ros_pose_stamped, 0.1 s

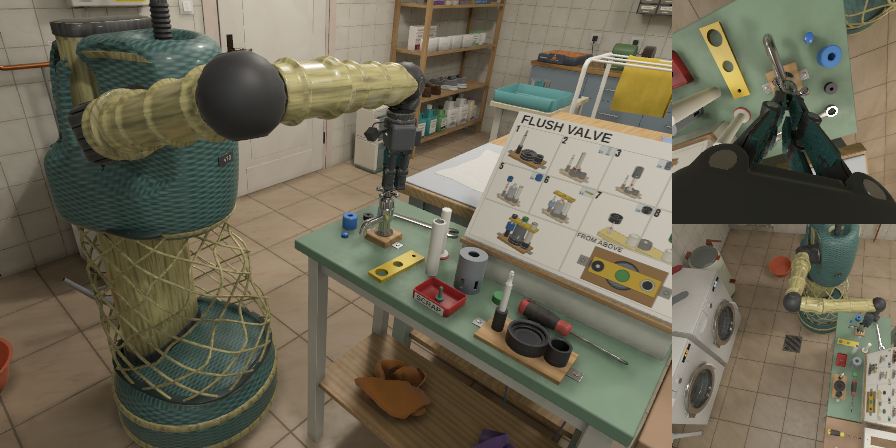R 628 76 160, 0 0 -100, -52 85 1, 8. Camera 880 -894 587, -33 81 -48, 92 40 3
pose: {position: {x: 0.6275, y: 0.0759, z: 0.1604}, orientation: {x: 0.271, y: -0.962, z: -0.002, w: 0.002}}
gripper: {position: 0.0077}

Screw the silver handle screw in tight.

pose: {position: {x: 0.6284, y: 0.0706, z: 0.1602}, orientation: {x: 0.044, y: -0.999, z: 0.001, w: 0.003}}
gripper: {position: 0.0050}
